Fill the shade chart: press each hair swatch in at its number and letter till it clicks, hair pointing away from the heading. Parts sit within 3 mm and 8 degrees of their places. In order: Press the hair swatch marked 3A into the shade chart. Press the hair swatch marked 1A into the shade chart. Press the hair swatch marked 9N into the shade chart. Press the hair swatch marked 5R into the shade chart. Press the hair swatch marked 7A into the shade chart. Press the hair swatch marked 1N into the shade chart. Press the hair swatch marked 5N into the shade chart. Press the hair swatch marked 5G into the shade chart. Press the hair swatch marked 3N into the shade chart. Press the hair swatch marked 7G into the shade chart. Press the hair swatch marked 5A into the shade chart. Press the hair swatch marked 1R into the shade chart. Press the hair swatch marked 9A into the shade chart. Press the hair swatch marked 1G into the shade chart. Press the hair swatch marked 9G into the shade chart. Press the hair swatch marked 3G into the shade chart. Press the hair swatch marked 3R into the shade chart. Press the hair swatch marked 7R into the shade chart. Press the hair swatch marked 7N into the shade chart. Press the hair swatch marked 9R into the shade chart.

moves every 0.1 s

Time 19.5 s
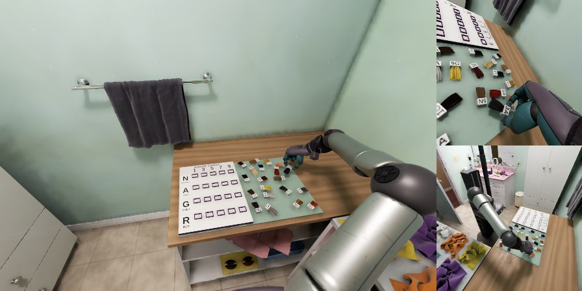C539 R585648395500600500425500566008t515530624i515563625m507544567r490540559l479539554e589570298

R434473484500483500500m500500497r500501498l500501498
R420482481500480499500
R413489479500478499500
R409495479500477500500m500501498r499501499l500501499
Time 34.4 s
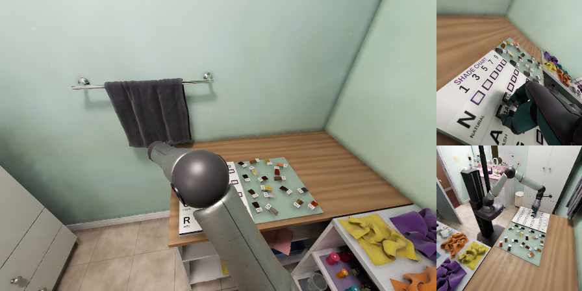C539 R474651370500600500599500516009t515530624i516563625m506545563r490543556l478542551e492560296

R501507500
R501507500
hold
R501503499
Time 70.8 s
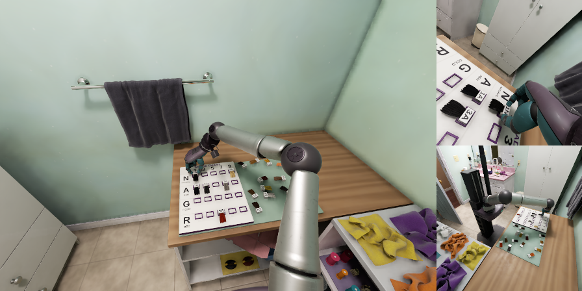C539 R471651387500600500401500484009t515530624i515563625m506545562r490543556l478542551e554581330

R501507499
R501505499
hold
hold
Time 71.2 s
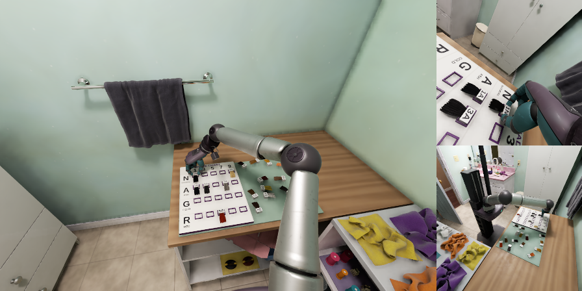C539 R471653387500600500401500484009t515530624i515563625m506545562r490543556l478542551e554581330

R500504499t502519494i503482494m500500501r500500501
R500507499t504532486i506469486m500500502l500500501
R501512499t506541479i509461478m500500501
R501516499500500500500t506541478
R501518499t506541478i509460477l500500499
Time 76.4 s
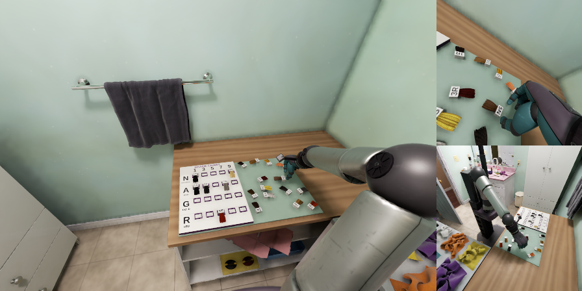C539 R579651385500600500506500600016t515525624i515569626m507543574r490540566l479539560e567549286

R492514500
R494514499
R497511499
R499507499t500504500i500493499
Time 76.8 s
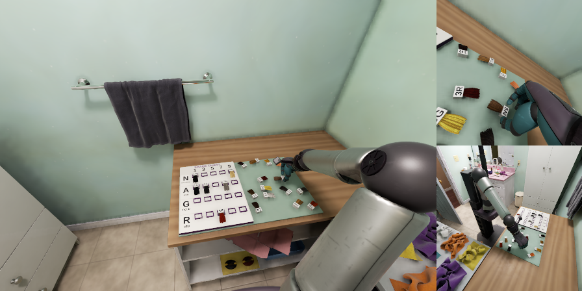C539 R577656385500600500506500600016t515525624i515569626m507543574r490540566l479539560e567550288

hold
R500502499t500504500i500494500
Rt500503500i500496500
Rt501504499i501496499
Rt501510498i502490497m500500498r500500497l500500498
Rt501515496i502486495m500500497
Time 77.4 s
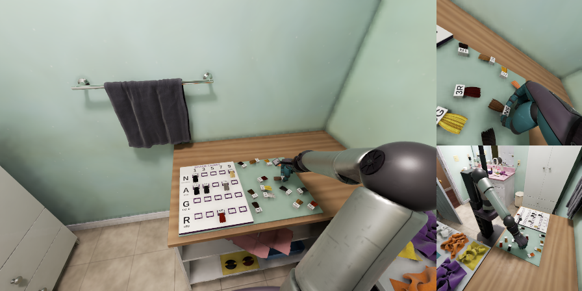C539 R577657385500600500506500600010t515528624i515563625m507543574r490540566l479539560e567550289

Rt501514496i502486495r500500497l501500497
Rt501515496i502485495m500500497r500500497l501500497
R500498499m500500497r500500497
R500489499m500500497r500500497l500500498
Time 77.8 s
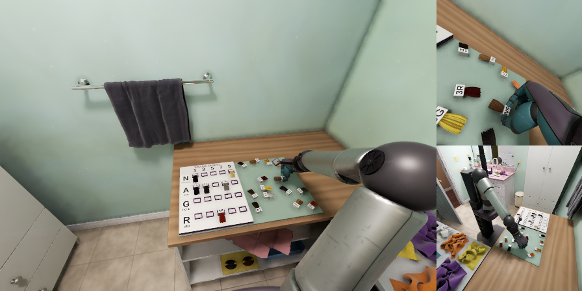C539 R577657385500600500506500600008t515529624i515562625m507543569r490540561l479539555e567550289

R498478499501499500500m500500497r500500497l500500498
R490468500501494500500
R478464500501486500500m500500497r500501497l500501498
R457468502500474500500
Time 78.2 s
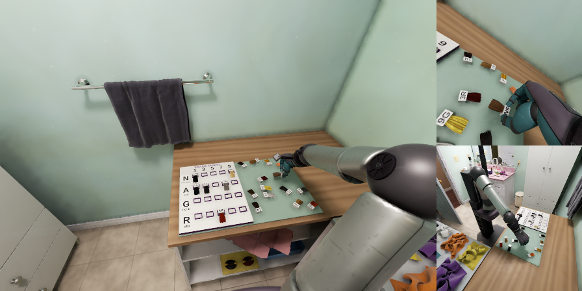C539 R573648385500600501498499600009t515529624i515562625m507543566r491540558l479540553e566548285

R440473504500463500500m500500497l500501498
R426482505500455500500
R419488506500450500500m500501498r499501499l500501499
R416494505500448500500
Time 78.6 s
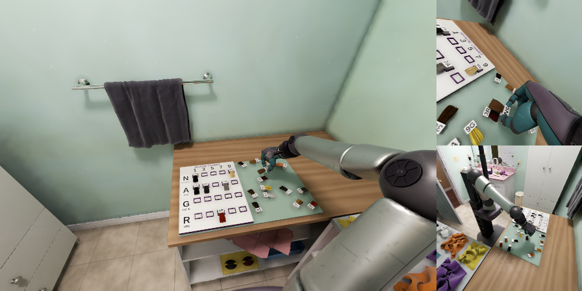C539 R551642387501600500454500589009t515529624i515562625m507544563r490541557l478541551e572551284

R415496506500447500500
R415498505500448501500m499501500r500502499
R415499505500448501500
R415501505500448501500
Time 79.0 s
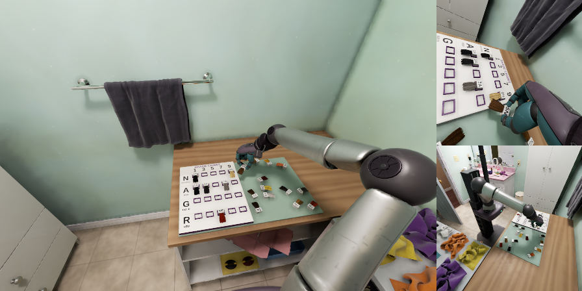C539 R525642389501600500414501550009t515529624i515562625m506545563r490543556l478541551e577560297

R416502505501448501500
R424505505500453501500
R434507504500459500500
R448509503500468500500
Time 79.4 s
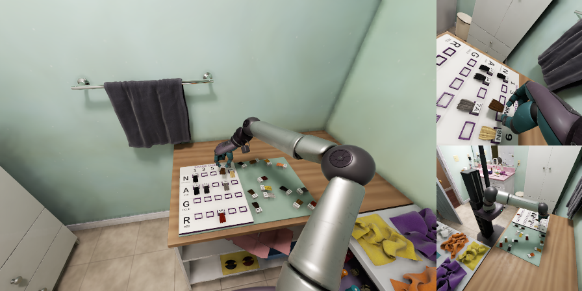C539 R502643391500600500400500503009t515529624i515562625m506545563r490543556l478541551e572572316

R460510501500476500500
R473511501500484501500
R484511500500490501500
R492511500
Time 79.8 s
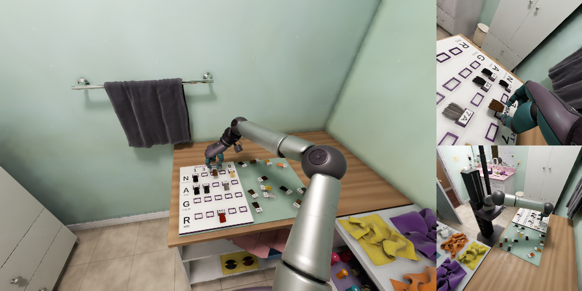C539 R494646391500600500401500486009t515529624i515562625m506545563r490543556l478541551e566579324

R497510499
R499508499
R500506499
hold
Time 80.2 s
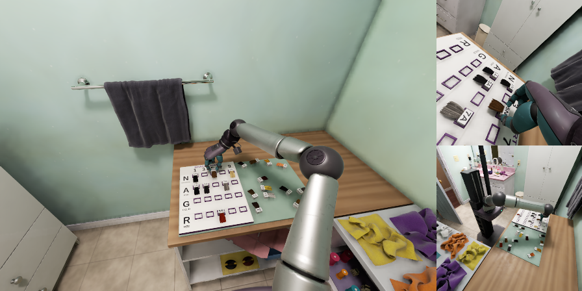C539 R493649391500600500401500484009t515529624i515562625m506545563r490543556l478541551e565580326

hold
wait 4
Rt502516495
R501499499
hold
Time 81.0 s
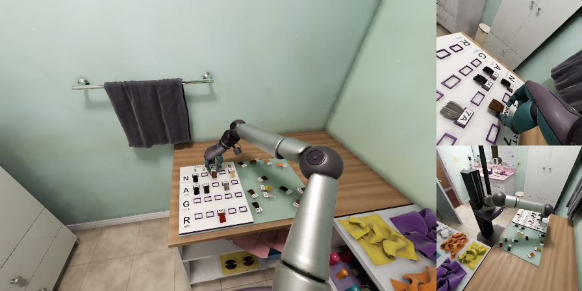C539 R493650391500600500401500484009t515530624i515562625m506545563r490543556l478541551e565581326

hold
R501502499
R501505499500500499500
R501508499e502505502
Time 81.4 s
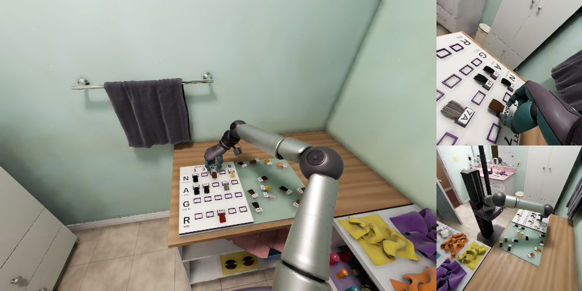C539 R493651391500600500401500484009t515530624i515562625m506545563r490543556l478541551e565581326

R500509499e502506503
R500507499
R500505499
hold
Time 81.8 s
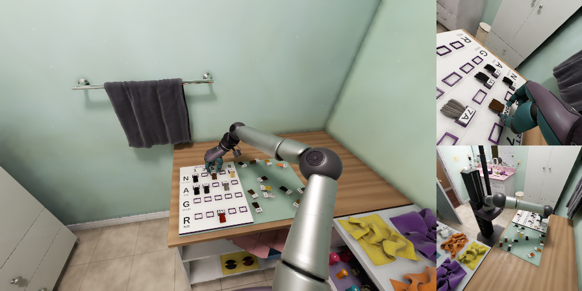C539 R493653391500600500401500484009t515530624i515562625m506545563r490543556l478541551e566582327

hold
R501504499t502519494i503481494
R501507499t504532486i506469485m500500501r500500501
R501511499t506542478i509460477
R501515499i509460476
